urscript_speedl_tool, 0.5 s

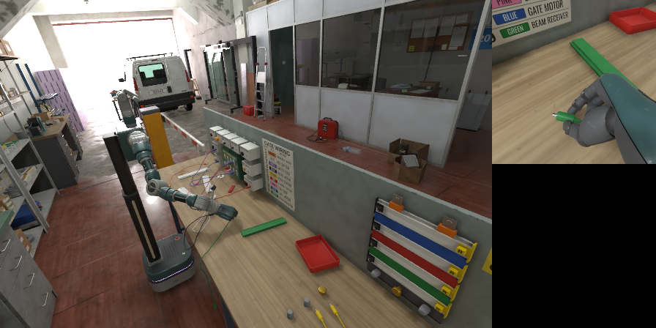R -165 858 1123, 24 80 55, 91 1 -41, 1, tips 15 36 124, 16 60 126, 7 44 65, -9 41 58, -21 40 52. Base. Camera 1763, -5 44 90, 99 11 0

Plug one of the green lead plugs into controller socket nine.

speedl(in_tool([0.187, 0.013, -0.196, -0.54, 0.43, 0.16]), a=5)
rq_move(255)
set_thumb([0.000, -0.005, 0.002])
set_index([-0.001, 0.005, 0.001])
set_middle([0.000, 0.002, -0.002])
set_ring([-0.002, 0.002, -0.002])
set_little([0.000, 0.000, 0.000])
set_base([0.000, 0.000, 0.000])
